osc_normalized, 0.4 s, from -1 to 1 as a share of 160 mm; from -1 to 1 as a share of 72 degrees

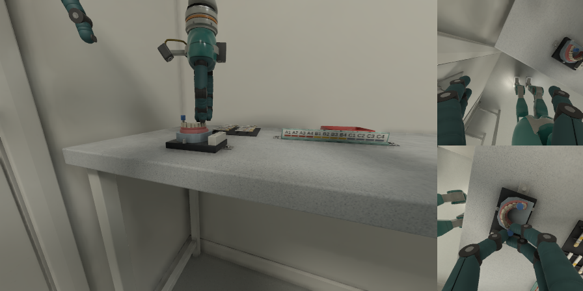R 505 -10 72, 1 1 -100, 100 -7 1, 0, tips 0 -10 145, 12 8 147, -12 0 144. L 451 231 192, 0 0 -100, 0 -100 0, 126, tips 0 75 145, 12 -74 147, -12 -74 147. Base. Camera 186 -10 82, 96 -10 -24, -11 -99 0

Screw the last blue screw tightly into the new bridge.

[-0.024, 0.013, 0.000, 0.004, 0.011, -0.702, 1.00, 0.000, 0.000, 0.000, 0.000, 0.000, 0.000, 0.000, 0.000, 0.000, 0.000, 0.000, 0.000, 0.000, 0.000, 0.000, -1.00, 0.000, 0.000, 0.000, 0.000, 0.000, 0.000, 0.000, 0.000, 0.000, 0.000, 0.000, 0.000]
